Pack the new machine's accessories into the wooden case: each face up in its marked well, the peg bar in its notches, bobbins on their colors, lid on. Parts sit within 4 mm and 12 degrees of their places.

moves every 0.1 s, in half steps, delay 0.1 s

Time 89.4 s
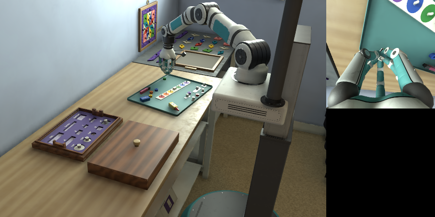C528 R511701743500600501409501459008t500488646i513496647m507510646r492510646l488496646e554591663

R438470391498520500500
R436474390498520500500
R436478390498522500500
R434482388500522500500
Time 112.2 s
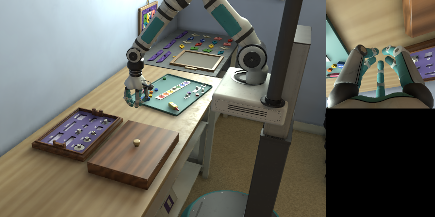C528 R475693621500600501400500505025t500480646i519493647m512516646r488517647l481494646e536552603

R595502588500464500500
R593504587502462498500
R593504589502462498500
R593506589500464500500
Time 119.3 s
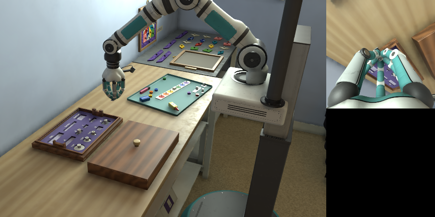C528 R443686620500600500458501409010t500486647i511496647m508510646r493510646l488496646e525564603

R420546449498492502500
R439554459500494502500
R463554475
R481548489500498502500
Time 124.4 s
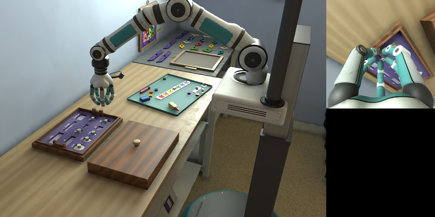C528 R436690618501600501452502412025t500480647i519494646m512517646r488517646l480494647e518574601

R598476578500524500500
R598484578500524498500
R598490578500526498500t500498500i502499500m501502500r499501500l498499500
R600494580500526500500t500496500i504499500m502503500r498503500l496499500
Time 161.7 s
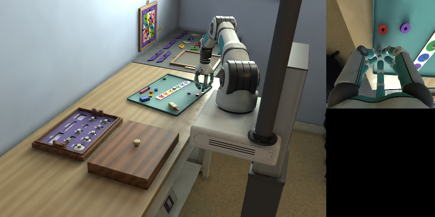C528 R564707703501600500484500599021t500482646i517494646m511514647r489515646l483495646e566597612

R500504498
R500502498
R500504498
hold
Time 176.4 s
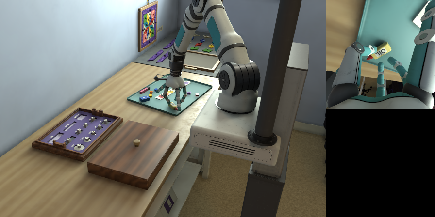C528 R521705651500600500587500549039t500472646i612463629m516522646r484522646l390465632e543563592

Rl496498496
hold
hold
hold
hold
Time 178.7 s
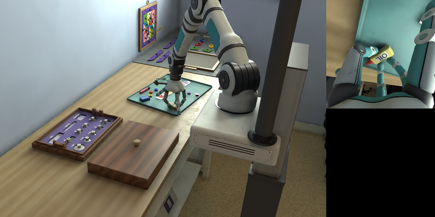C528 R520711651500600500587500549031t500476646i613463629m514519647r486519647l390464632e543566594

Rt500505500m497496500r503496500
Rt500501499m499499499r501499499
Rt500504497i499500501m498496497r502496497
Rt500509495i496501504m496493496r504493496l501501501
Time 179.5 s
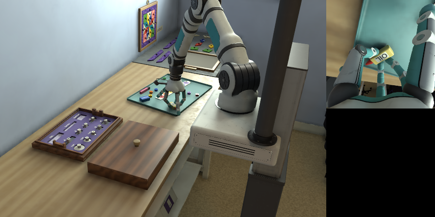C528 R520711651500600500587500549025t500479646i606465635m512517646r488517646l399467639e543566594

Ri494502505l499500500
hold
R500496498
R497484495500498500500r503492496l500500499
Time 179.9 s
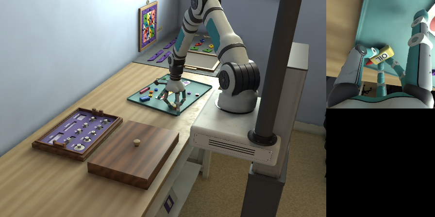C528 R520711651500600500587500549025t500479646i600467640m512517646r488517646l401468640e543566594

R491472493500496500500l502500501
R476460481500488500500l504501502
R458456468500478500500m497493497l506502503
R435454455500468500500
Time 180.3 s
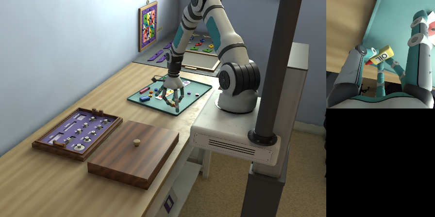C528 R516704648500600500583500555025t500479646i600467640m511517646r488516646l403469641e542563591

R417456444500460500500l505501502
R404460434500454500500m497492496l505501502
R398464432498450500500
R397470429498448500500
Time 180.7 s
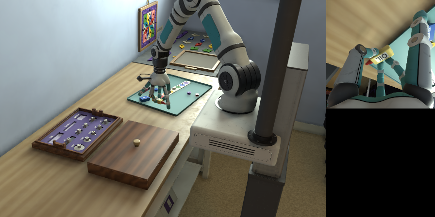C528 R497695636500600501562499579025t500479646i600467640m512517646r488516646l410470644e535556581

R397474429500448500500
R397478429500448502500
R395480429498448502500
R395484429498448500500
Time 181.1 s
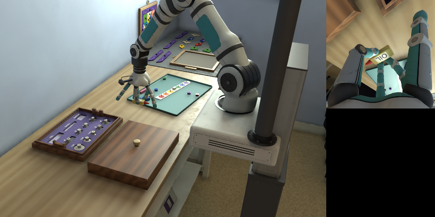C528 R474690620500600501526499597025t500479646i600467640m512517646r488516646l411471645e525554571

R394488431500448500500
R394490431500448502500
R395492429498448502500
R395494429498448502500
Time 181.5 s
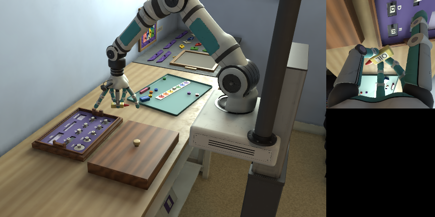C528 R450688605501600501486500599025t500479646i600467640m512517646r488516646l411471645e515557563

R395496429500448502500
R395500429500448502500
R396504431500448502500
R396508431498448502500
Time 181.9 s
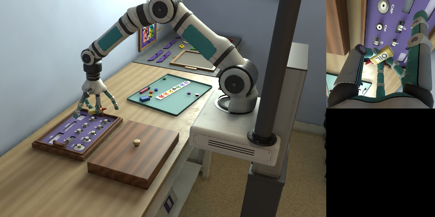C528 R426688589501600500448500586025t500479646i600467640m512516646r488516646l411471645e504565556

R396512431498448500500
R396520431500448500500m498492497r503493497
R400526434500450502500
R415534444500458502500
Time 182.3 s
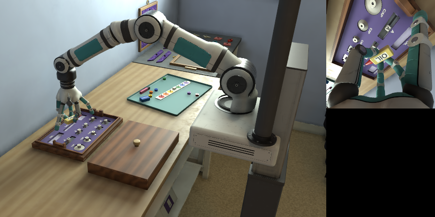C528 R403692574501600500419501558025t500479646i600467640m512516646r488517646l411471645e491581549

R432540454500466502500
R452542469499476504500
R472540482499484504500
R487530492500492502500
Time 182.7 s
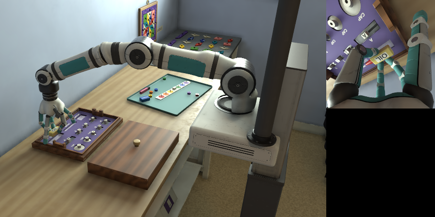C528 R389701565501600500407501538025t500479646i600467640m512516646r488517646l411471645e483603545

R496520497
R502508500
R504500501500500502500
hold
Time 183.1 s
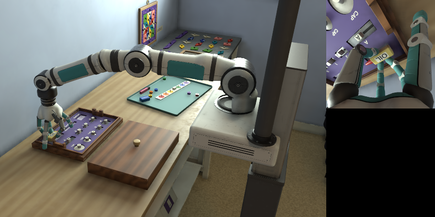C528 R387705564500600500407500536025t500479646i600467640m512516646r488517646l411471645e482610544

hold
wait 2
R504496503
R503496505
hold
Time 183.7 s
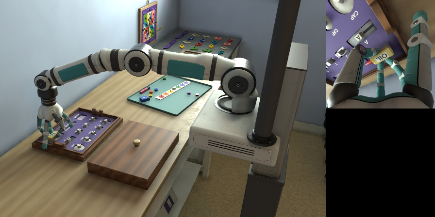C528 R387705564500600500407500536025t500479646i600467640m512516646r488517646l411471645e482610544

hold
Rr502492496
hold
hold
hold
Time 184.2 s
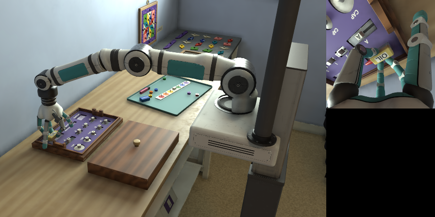C528 R387705564500600500407500536025t500479646i600467640m512516646r488516646l411471645e482610544

hold
hold
R506502501498500502500
R506506503496500501500
R504506503
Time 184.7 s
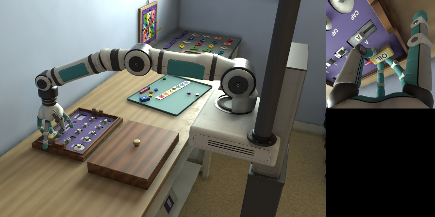C528 R388706564500600499407500536025t500479646i600467640m512516646r488516646l411471645e482609544

R502508500
R502506500
R504504501
hold
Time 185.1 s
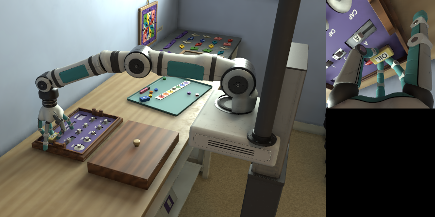C528 R388708564500600498407500536025t500479646i600467640m512516646r488516646l411471645e482612545

R504500501
hold
hold
Rt500508496m498494497r501494498
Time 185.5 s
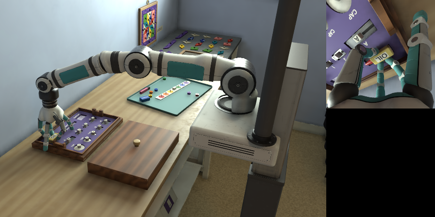C528 R388708564500600498407500536025t500479646i600467640m512516646r488516646l411471645e482612545

Rt500503499m499498499r500498499
Rt500499500m500501500r500501500
hold
Rm501500500r499501500
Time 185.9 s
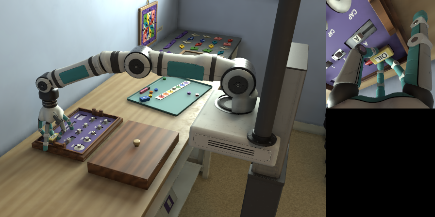C528 R388708564500600498407500536027t500477647i600467640m512517646r488517646l411471645e482612545

Rt500499500m501501500
Rt500497500m503502500r498502500
Rm503503500
Ri503499498r498502500l494498497
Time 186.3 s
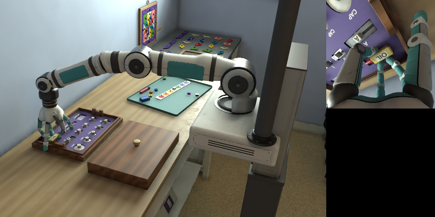C528 R388708564500600498407500536032t500475646i600467640m514519646r486519646l411471645e482612545

Rt500499500i507498494m501502500r499502500l486496492
Rt500499500r499502500l484495491
Rl485495490
Ri511497491l490497492
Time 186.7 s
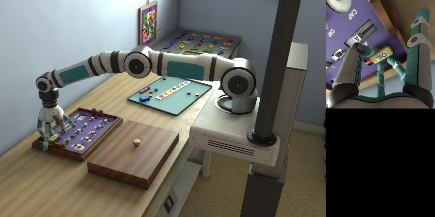C528 R388708564500600498407500536036t500474646i603467638m515521646r485521646l396466637e482612545

Rl494498495
Ri509497492
R504496501i504499496
R504486501i503499497l496499496
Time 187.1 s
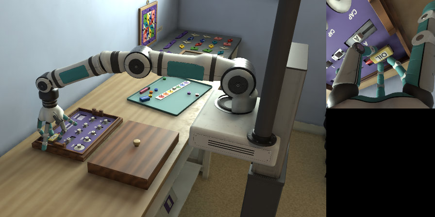C528 R388708564500600498407500536037t500474646i611464631m515521646r485522646l390464632e482612545

R504476503l497499497
R509460507
R518446519500504500500t500498500m502502500r498502500l497499497
R537438539500508500500t500495500m503504500r497504500
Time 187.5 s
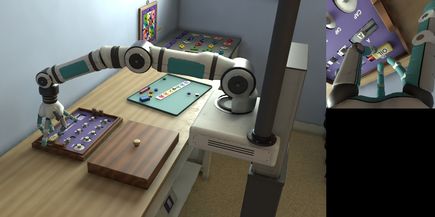C528 R388702565499600499407500536037t500473646i612464630m515521646r485522646l389464631e483607545

R558442560500510500500
R574452581500512500500
R582464592500514498500
R586474596500516498500
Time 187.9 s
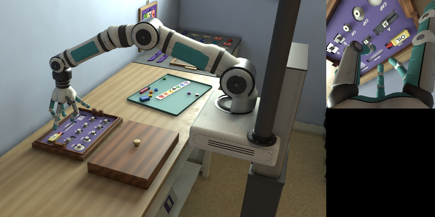C528 R401691580499600499410500544046t500469646i612464630m518525646r482525646l388464630e489587551

R588482599500516500500
R589488599500516500500
R589494599500516498500
R588498599500516498500
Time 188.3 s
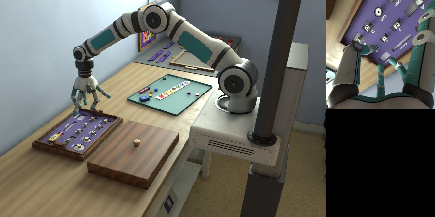C528 R420688601499600499416500555046t500469646i612464630m518525646r482525646l388464630e499575560

R588502599500516498500
R588504597502516498500
R588508597502516500500
R588510597502516500500
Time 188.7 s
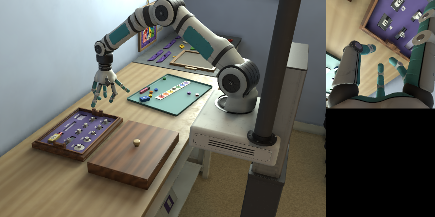C528 R439689623499600499424500564046t500469646i612464630m518525646r482525646l388464630e507571571

R588514597500516498500
R588518597500516498500
R588520597502516498500
R586522594502516500500
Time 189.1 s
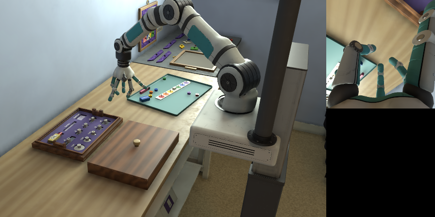C528 R458693645500600499432501573046t500469646i612464630m518525646r482525646l388464630e515573582

R583528590502516500500
R574530583502514498500
R561530569502510498500
R546530549502508500500
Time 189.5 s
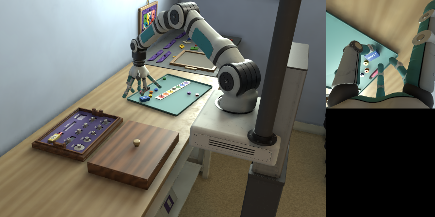C528 R475699664500600500441500580046t500469646i612464630m518525646r482525646l388464630e523580592

R532528531502506500500
R518522517
R507514505500502500500
R502506500
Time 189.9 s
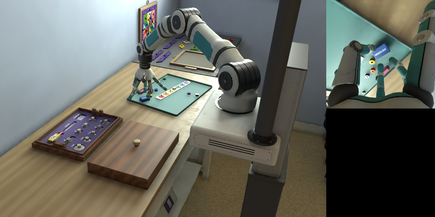C528 R481705671500600500443500582046t500469646i612464630m518525646r482525646l388464630e526587597

hold
hold
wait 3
R499496494
hold
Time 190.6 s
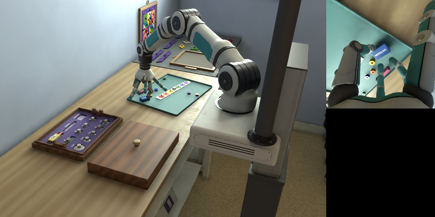C528 R481706671500600500444500583046t500469646i612464630m518525646r482525646l388464630e526588598

hold
hold
R502508498
R502518498
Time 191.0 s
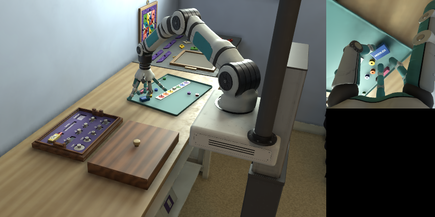C528 R481706671500600500444500583046t500469646i612464630m518525646r482525646l388464630e526587597

R500518498
R500514498
R501512496
R502508498
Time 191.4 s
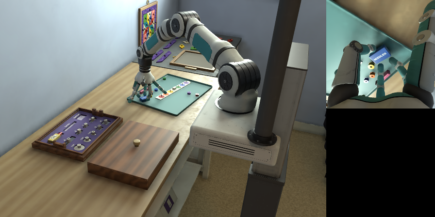C528 R481710671500600500444500583046t500469646i612464630m518525646r482525646l388464630e525590598

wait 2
Rt500501500i501499499m499499500r500499500l499500499
Rt500505500m497496500r502497500
hold
Rt500505500m497496500r502497500
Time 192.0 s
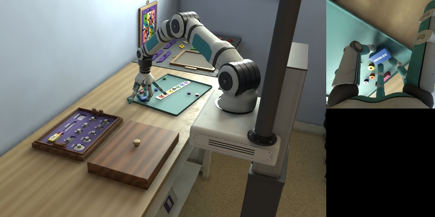C528 R481711671500600500444500583044t500470646i612463630m517524646r482525646l389464631e525591598

Rt500505500m497496500r502497500
Rt500505500m497496500r502497500
Rt500499500m500499500r502497500
Rt500502499m499498499r501500500
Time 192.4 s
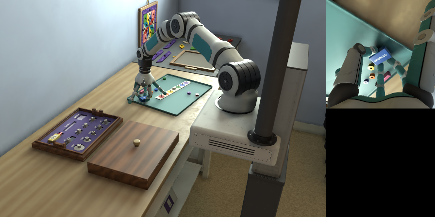C528 R481711671500600500444500583035t500475647i613463629m515520647r484521647l389464631e525591598

Rt500506497i499501501m497495497r502497498l499500499
Rt500511495i496502504m495493496r504495497l502501502
Rt500512494i493502506m494491495r504493496l505502504
Ri494502505l507502505
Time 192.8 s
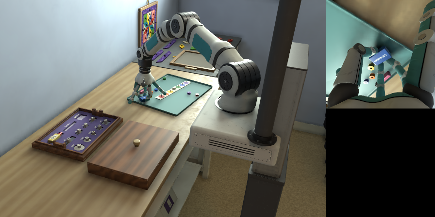C528 R481711671500600500444500583032t500476646i610464632m514520646r486521646l391465633e525591598

Rt500511495i494502505l506502505
Ri494502505l506502504
Ri494502505l506502504
R501496496
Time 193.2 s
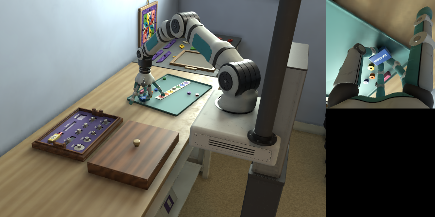C528 R481711671500600500444500583032t500477646i603467638m513520646r486520646l399468639e525591598

R499484496500502500500m496491496r503493497l506502503
R495470493500506500500
R482456483502518500500l506502503
R468448471500532500500l506502503
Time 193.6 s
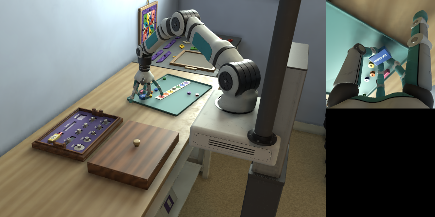C528 R480707670500600500447500585032t500477646i600468640m514520646r486520646l406470643e525589598

R447442457500552500500
R431444442500568500500
R420452435500578500500
R416460432500584500500
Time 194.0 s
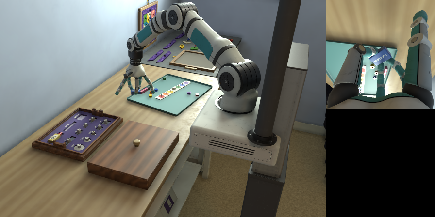C528 R467695660500600500487500599032t500477646i600468640m514520646r486520646l411471645e521580591

R417468430500584500500
R417474430498584500500
R418480434500584500500
R418488434500584500500m497490496
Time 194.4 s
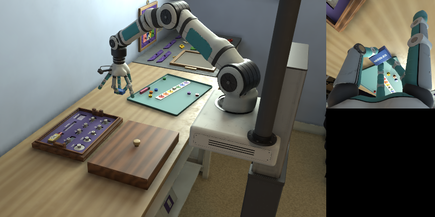C528 R448689645501600500550500587032t500477646i600468640m514520646r486520646l411471645e513578583

R418492432500584502500
R417498430500586502500
R415504430500586502500
R416514432500586500500
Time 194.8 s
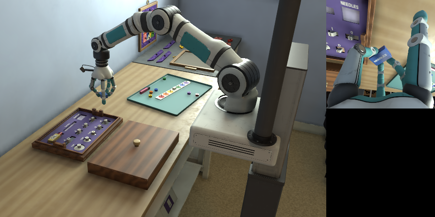C528 R429688630500600500592500539032t500477646i600468640m514519646r486520645l411471645e505581576

R418524432500586500500
R427536440500576500500
R440548449500562502500
R460550466500542502500
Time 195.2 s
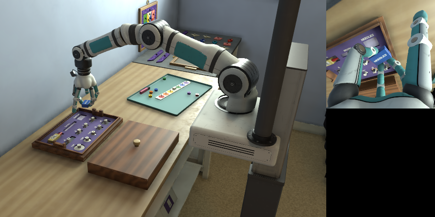C528 R412695616501600500598499481032t500477646i600468640m514519646r486520645l411471645e495593569

R478544483500524502500r502492497
R493534493500510502500
R500522498
R502508500
